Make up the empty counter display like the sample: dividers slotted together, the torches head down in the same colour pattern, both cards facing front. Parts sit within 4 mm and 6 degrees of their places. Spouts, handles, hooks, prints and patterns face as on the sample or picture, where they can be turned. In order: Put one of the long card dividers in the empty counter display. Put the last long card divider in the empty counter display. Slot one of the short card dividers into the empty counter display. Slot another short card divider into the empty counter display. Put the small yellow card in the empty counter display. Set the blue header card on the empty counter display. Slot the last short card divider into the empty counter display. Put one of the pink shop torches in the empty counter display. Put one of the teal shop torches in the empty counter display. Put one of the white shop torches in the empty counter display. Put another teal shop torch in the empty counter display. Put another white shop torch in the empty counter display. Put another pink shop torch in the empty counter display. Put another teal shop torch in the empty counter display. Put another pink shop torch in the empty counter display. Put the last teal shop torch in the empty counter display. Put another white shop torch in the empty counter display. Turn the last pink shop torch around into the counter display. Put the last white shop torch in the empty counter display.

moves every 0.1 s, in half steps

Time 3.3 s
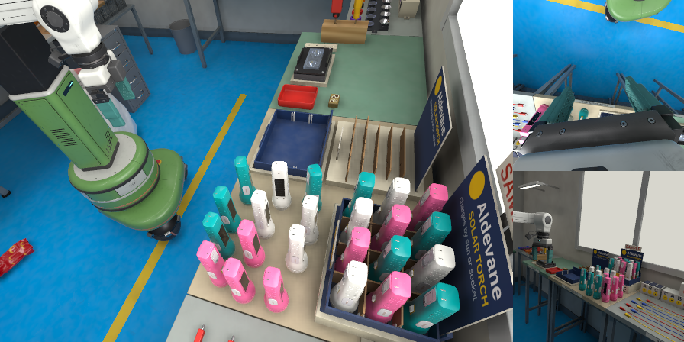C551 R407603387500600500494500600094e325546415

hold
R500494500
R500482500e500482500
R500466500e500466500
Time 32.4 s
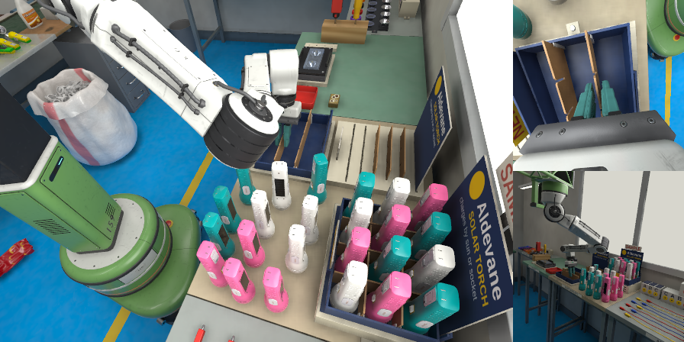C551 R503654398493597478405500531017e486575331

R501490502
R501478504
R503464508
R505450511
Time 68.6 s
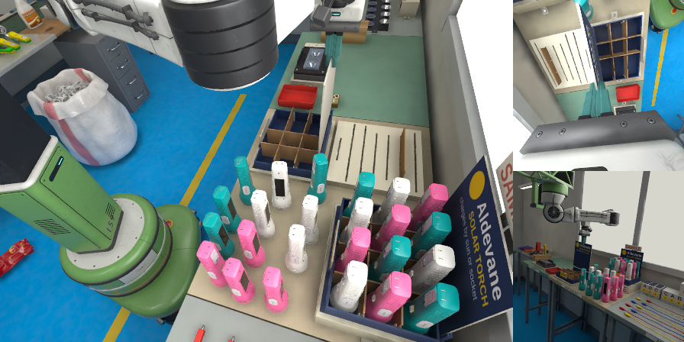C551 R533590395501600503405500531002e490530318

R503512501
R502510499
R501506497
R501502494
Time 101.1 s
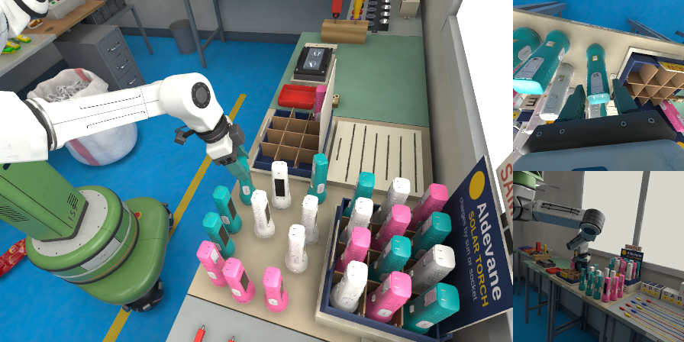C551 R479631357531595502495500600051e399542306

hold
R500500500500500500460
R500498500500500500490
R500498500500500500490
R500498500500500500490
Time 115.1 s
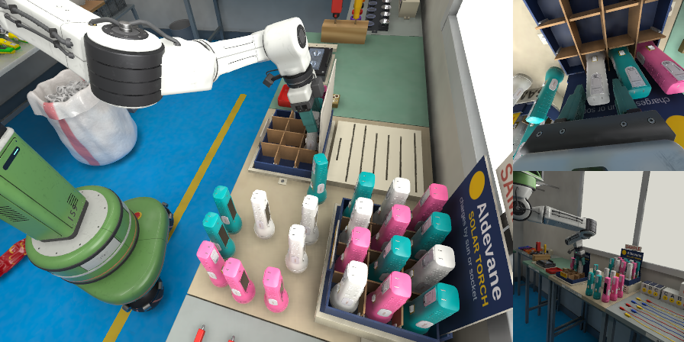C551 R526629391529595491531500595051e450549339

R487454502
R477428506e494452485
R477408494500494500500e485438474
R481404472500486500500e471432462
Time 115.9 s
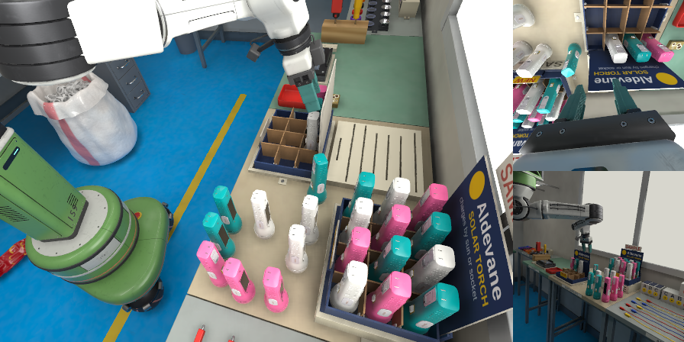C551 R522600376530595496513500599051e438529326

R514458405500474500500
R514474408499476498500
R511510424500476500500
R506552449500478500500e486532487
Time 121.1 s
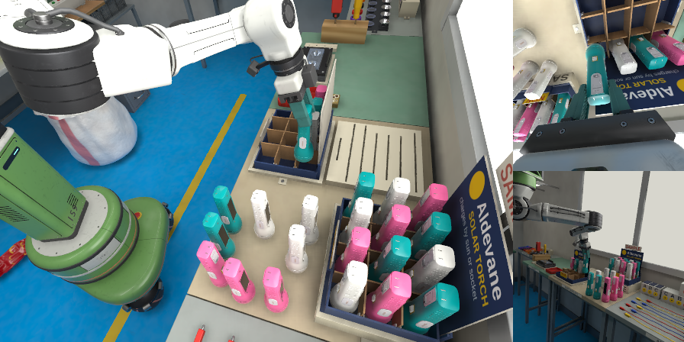C551 R520612376529595491531500595038e438539326

R513510508
hold
hold
hold
hold
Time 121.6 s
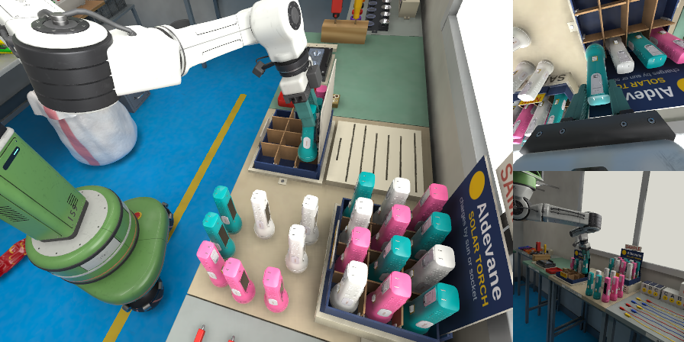C551 R521613377529595490531500595038e440540328

R502504499
R503512498
R503518498
R500522500
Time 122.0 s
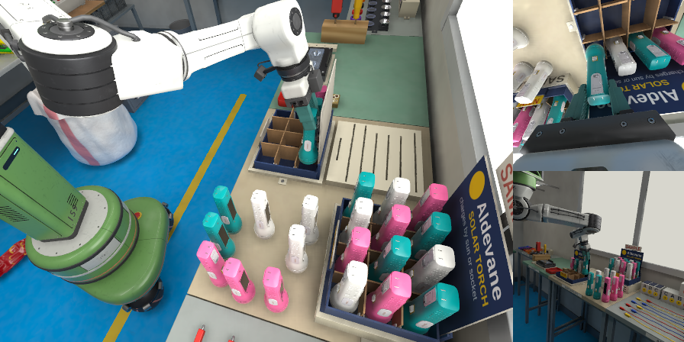C551 R522616377529595490531500595038e440542328

R498530501
R497540502
R498542501e501522504
R500540500e501518504
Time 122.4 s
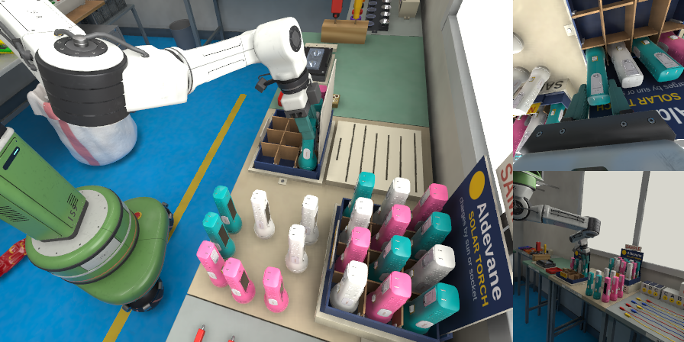C551 R522623377529595490531500595038e440547329

R500534500
R500528500
R500518500
R500510500
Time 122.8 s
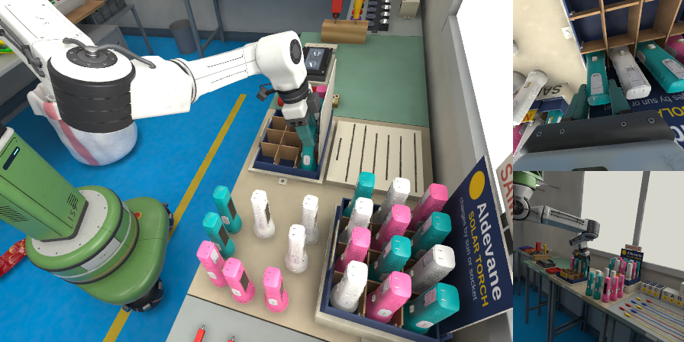C551 R522630377529595490531500595038e440551330

hold
hold
R500502500500500500513
hold
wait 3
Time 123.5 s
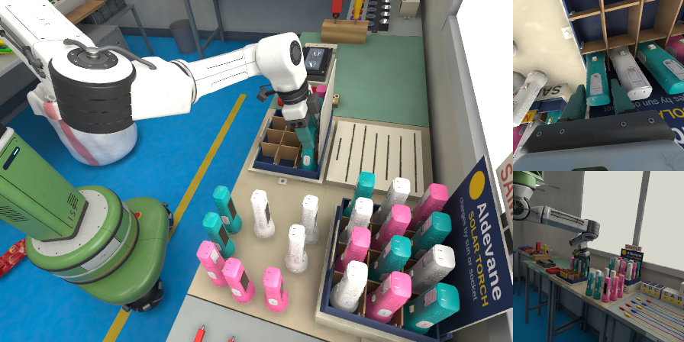C551 R522631377529595491531500595050e440551330

hold
R498496501
R494484502
R488468501
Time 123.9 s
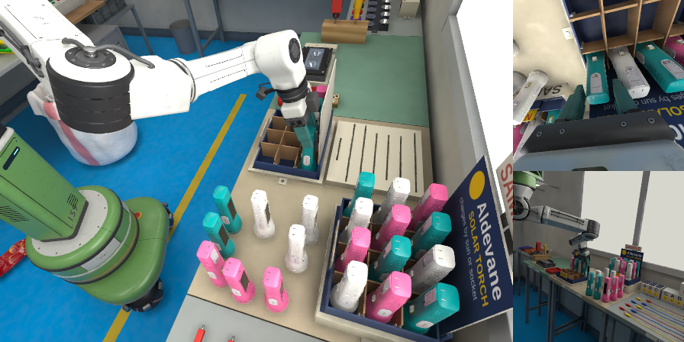C551 R521628377529595490531500595051e440551330

R479454490e482470478
R466452475e470462467
R451462444503500508500e452462455
R440480420506500515500e439468450
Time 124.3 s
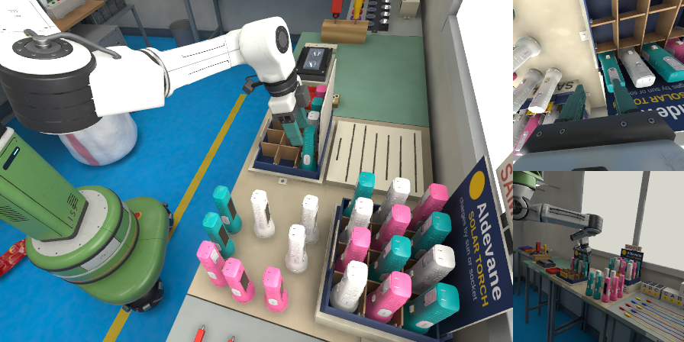C551 R514620371527596491531500595051e434544323

R435492406506500520500e437474454
R436498403506498523500e438474460
R436500403506498523500e443476467
R436500403506498523500e446480472
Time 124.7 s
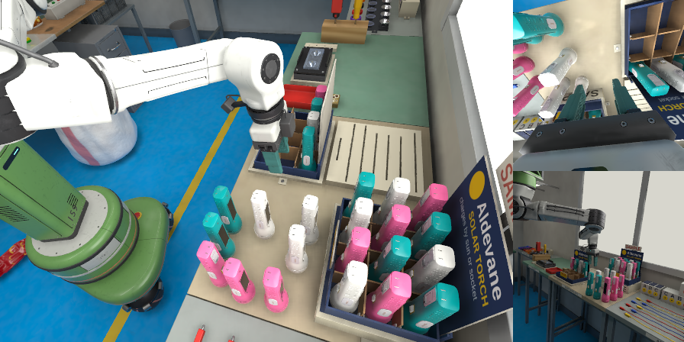C551 R499619348511599496530500595051e420538314

R438498407508500522500e446480474
R444500415505500518500e456484479
R458498436502500510500
R474496459501500504500
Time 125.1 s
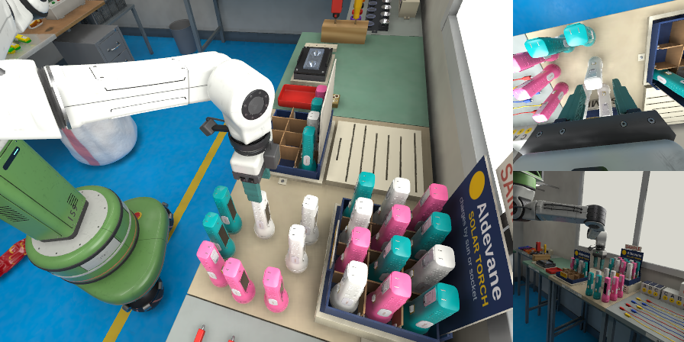C551 R489619334501600500530500595051e410535310

R487498482
R497500495
hold
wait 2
R503510501
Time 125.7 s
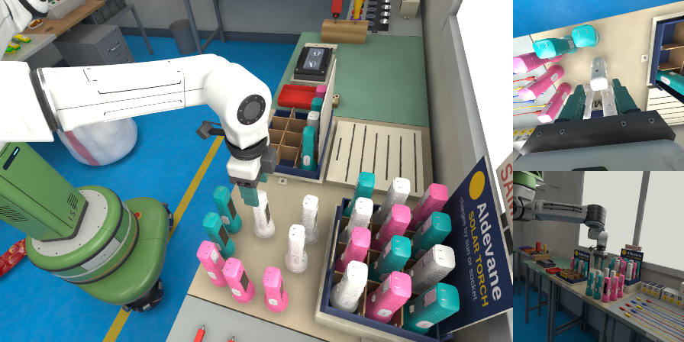C551 R488619331500600500530500595051e408535309

R504524499
R503540501
R500548500
R500540500
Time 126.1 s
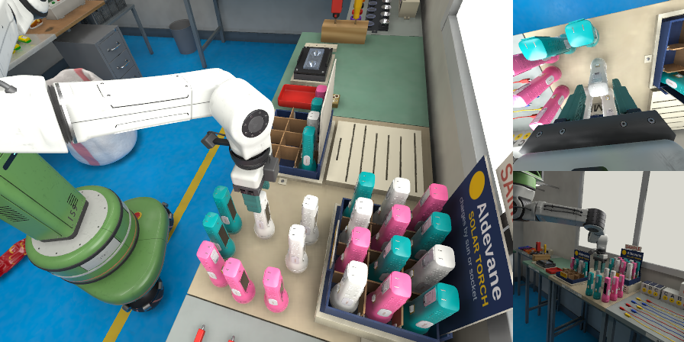C551 R488627331500600500530500595051e410540310

R500526500500498500460e504508502
R500514500500498500460e507502503
R500506500500500500460
R500504500500500500460
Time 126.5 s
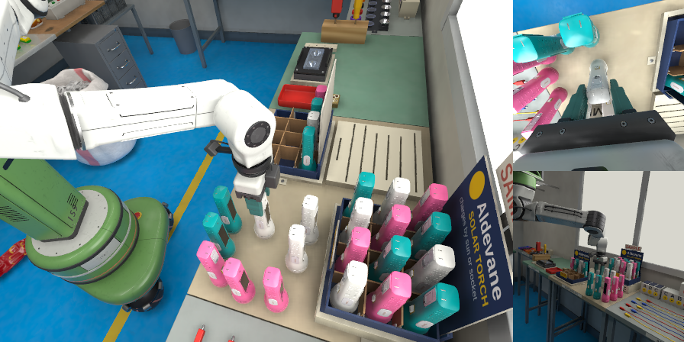C551 R488631331500600500529500596039e411542310

R500502500500500500461
hold
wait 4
R498488501
R501470504
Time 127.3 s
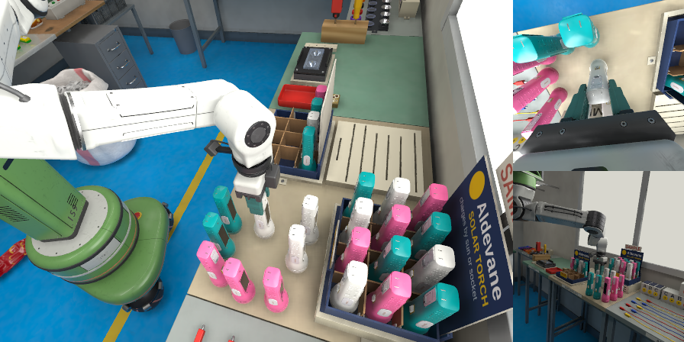C551 R488630331500600500529500596038e410541310

R506440515
R512422531
R519424555
R526438579500502500500e541462518
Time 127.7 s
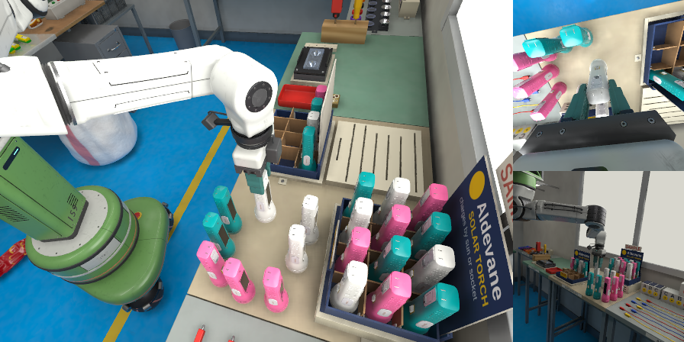C551 R491616338500600500529500596038e412534310

R532458595e557474526
R533476601e563488532
R536492604e567502537
R536496604e567506541
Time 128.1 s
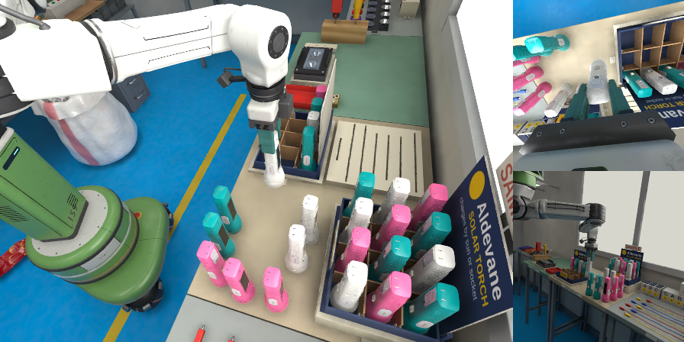C551 R498610359500600500530500595038e425531317

R536498604e569504547
R536498604e571508553
R536498604e569506557
R535500603502502499500e568506563
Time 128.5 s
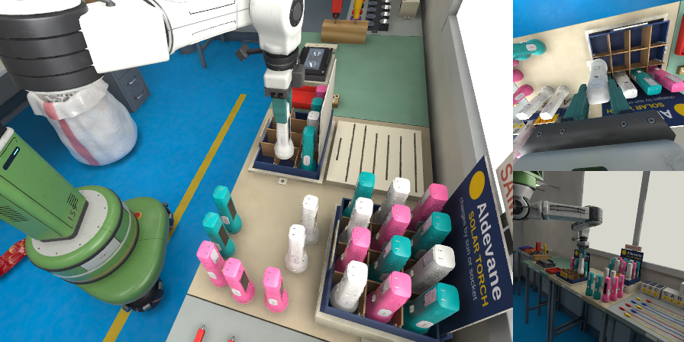C551 R506610381500600500530500595038e440532328

R536500604
R536498604
R536500604500500500500
R535502603e559506581
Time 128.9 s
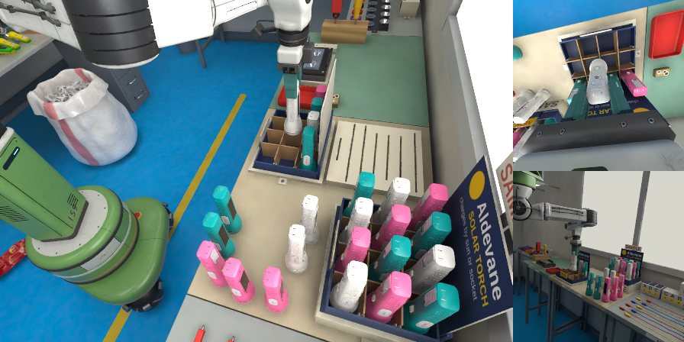C551 R513610403500600500531500595038e454535343

R532504599e550504582
R531508590e542508578
R523512565
R513512537
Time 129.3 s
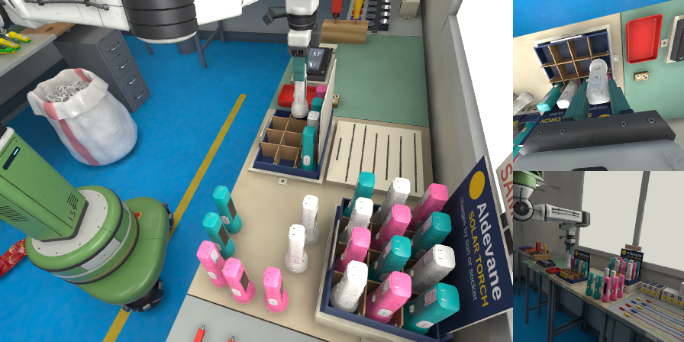C551 R519612422500600500531500595038e463536359

R505508514
hold
R500500500
hold
hold
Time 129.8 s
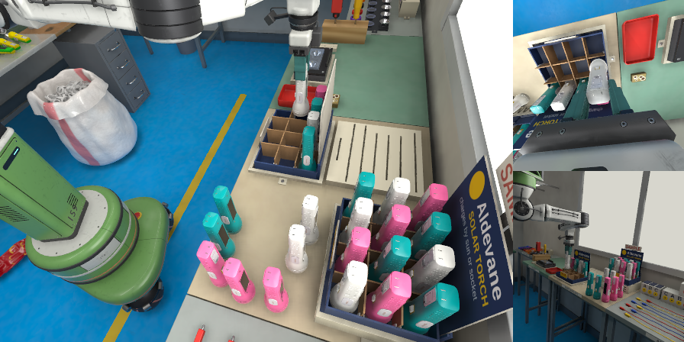C551 R520613424500600500531500595038e463538361

R499502498
R499506498
R497516499
R498522501
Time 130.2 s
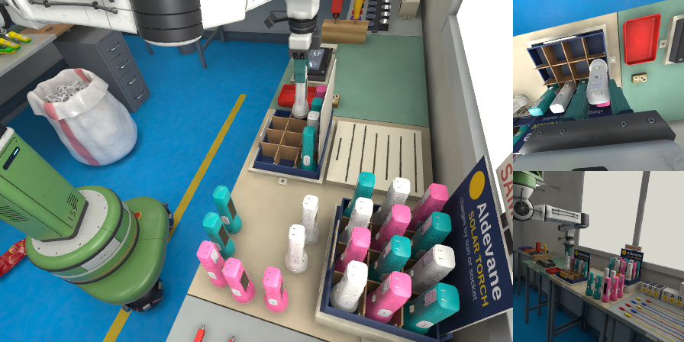C551 R520616424500600500531500595038e463539361

R500530500
R501538497
R499542498
R498542501e499520506
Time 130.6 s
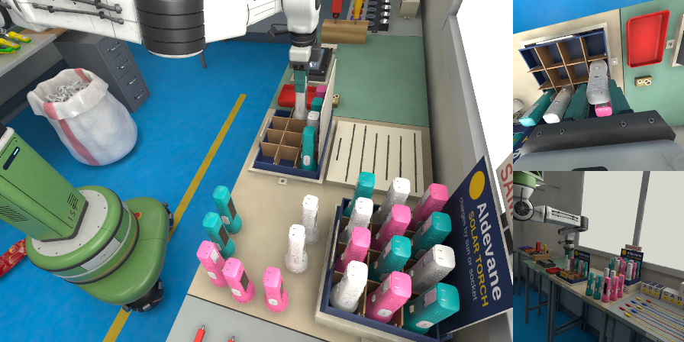C551 R520624423500600500531500595038e463544362

R498534501e503514508
R500526500
R500518500
R500508500
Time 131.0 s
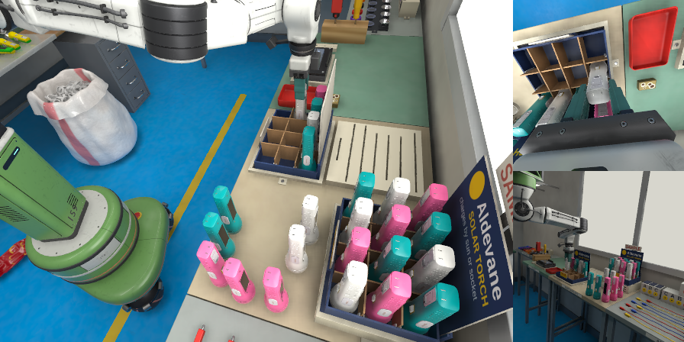C551 R520629423500600500531500595038e464547363

R500504500
hold
hold
R498500501500500500513
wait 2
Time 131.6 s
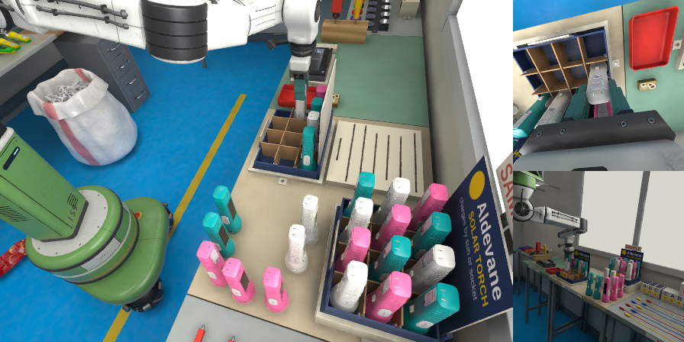C551 R520630423500600500531500595038e464547363

hold
hold
hold
R500498500
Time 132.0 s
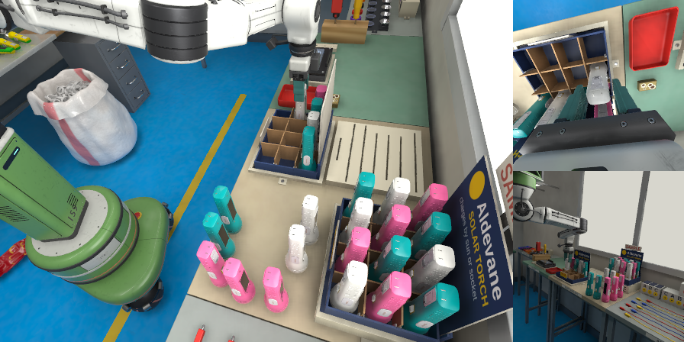C551 R520630424500600500531500595051e464547363

R500486500
R499468498
R499440496
R498420490e496450483
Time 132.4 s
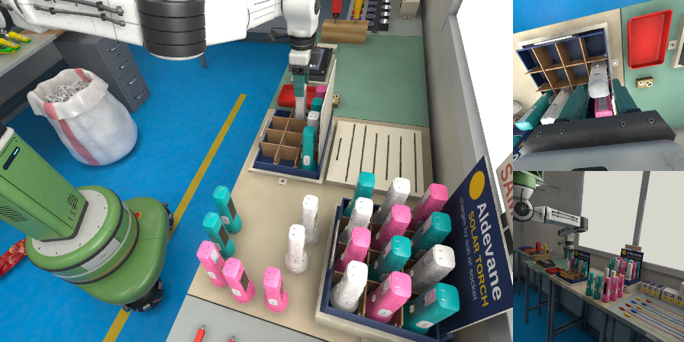C551 R520623423500600500531500595051e463544362

R490422468e488448465
R480440443e476456444
R470470418500500500500e463478426
R467484403e453486418
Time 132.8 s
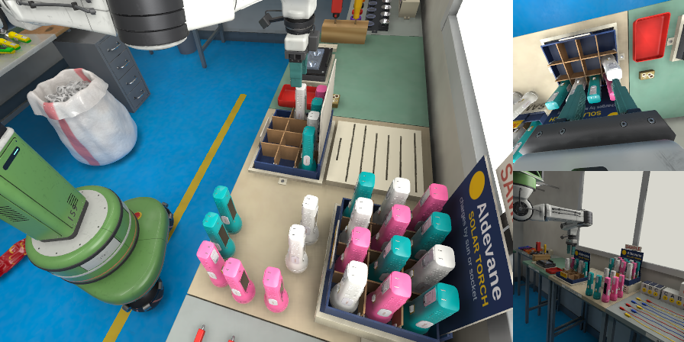C551 R516610412500600500531500595051e458535351

R465502397e446496418
R464510399e442494423
R464508399
R464506399498498501500
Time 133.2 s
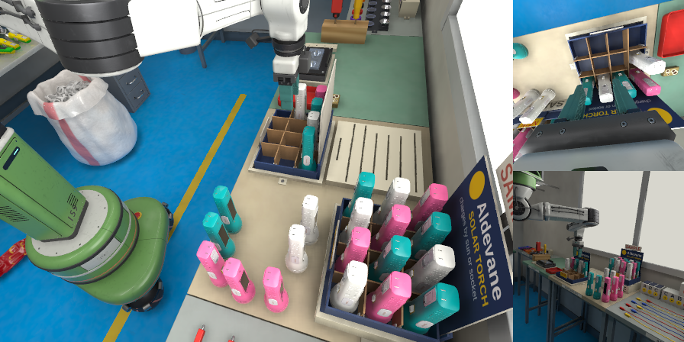C551 R510611393501600500531500595051e446534334

R465508397
R465510397e435498441
R464508399
R464508399e433494452
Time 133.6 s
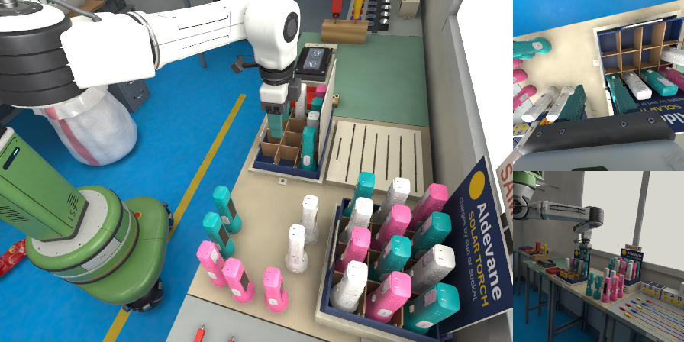C551 R501613369500600500530500595051e432533321

R464510399e434492458
R465506397500498500500
R465506397
R465506397
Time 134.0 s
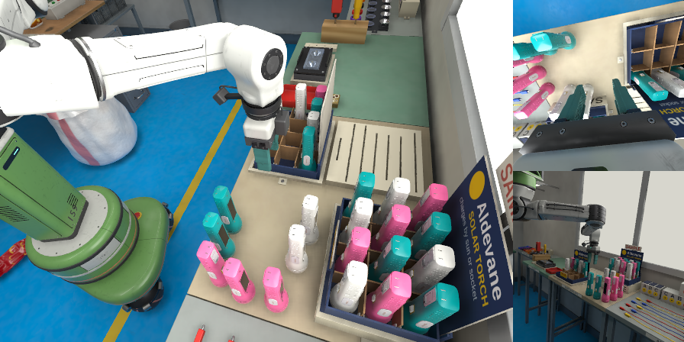C551 R494615347500600500529500596051e418533313

R465508400e441496475
R465508400e444494478
R465506397e446498482
R465508397500498500500e450504484
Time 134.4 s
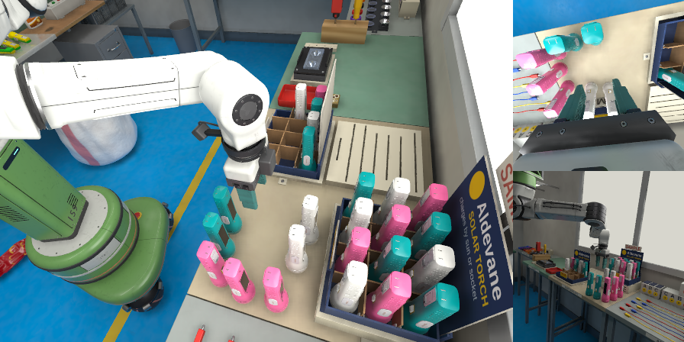C551 R486617325500600500529500596051e406533308

R465508397e452502487
R467506399e462502490
R466508405e465506492
R469504412498500501500e477504494
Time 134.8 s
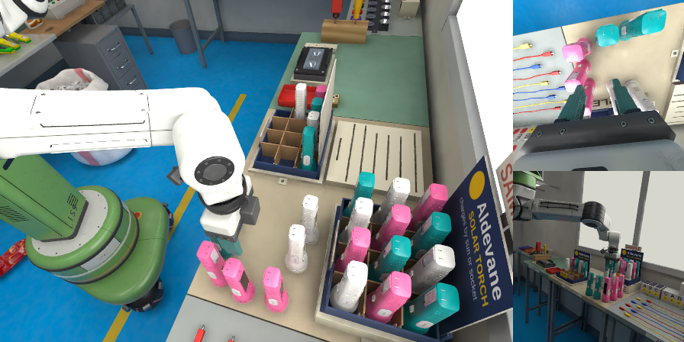C551 R479619304500600501528499596051e397534306

R476504434
R486502459
R495500482
hold
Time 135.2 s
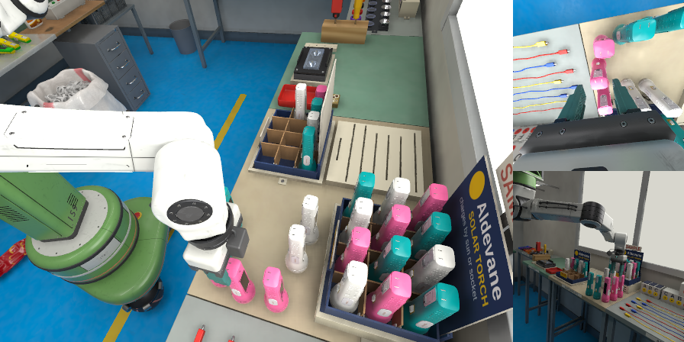C551 R476619294500600500528500596051e394535305

hold
hold
hold
R501512502
R502524503
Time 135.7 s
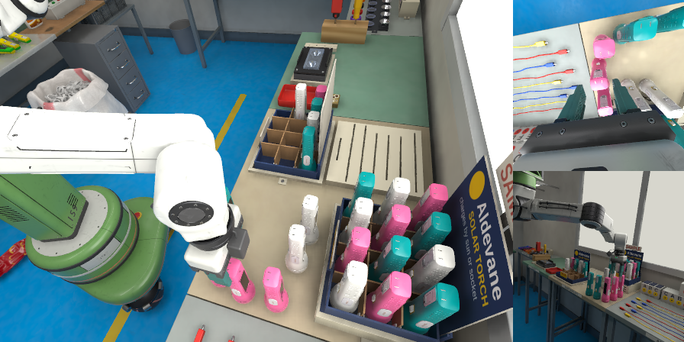C551 R476621294500600500528500596051e394535305

R502540503500502500500
R500546500
R500542500
R500526500500500500460e504510502
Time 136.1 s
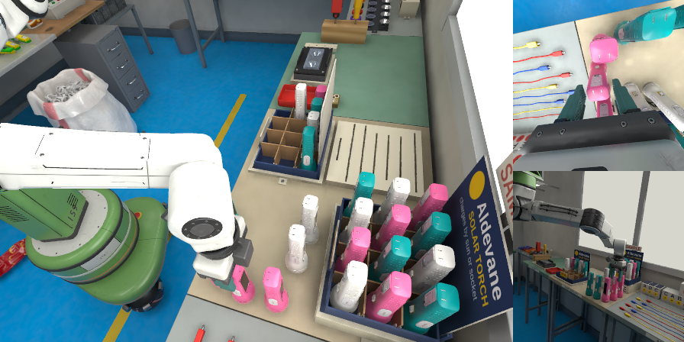C551 R476629294500600500529500596051e396541306

R500514500500500500460
R499506498500500500460
hold
R500500500
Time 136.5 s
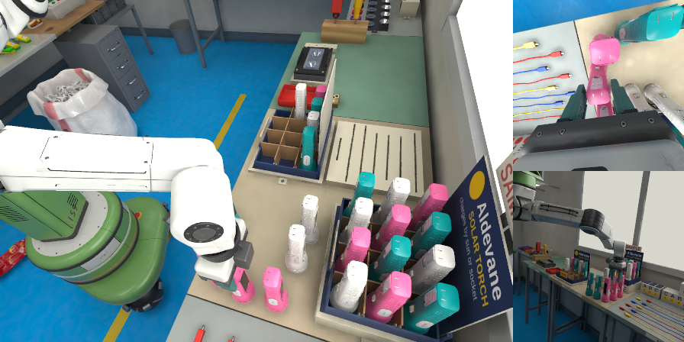C551 R476631294500600500529500596041e396542306

R500500500500500500460
R500500500500500500490
R500500500500500500490
R500500500500500500490
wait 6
R501486502
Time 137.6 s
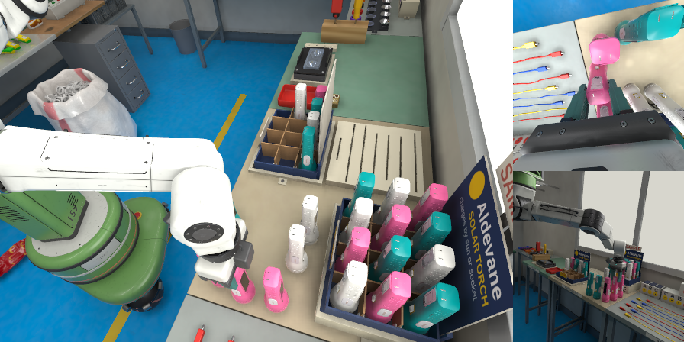C551 R476631294500600500529500596038e396542306

R501468504
R504442517
R510424532e496452498
R520422557
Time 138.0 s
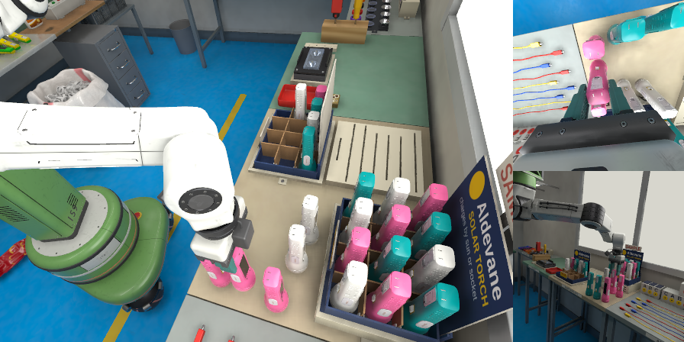C551 R478618299500600500529500596038e395535305

R526438579500502500500
R532460595e530470508
R535476600e540478512
R536490604e545494513
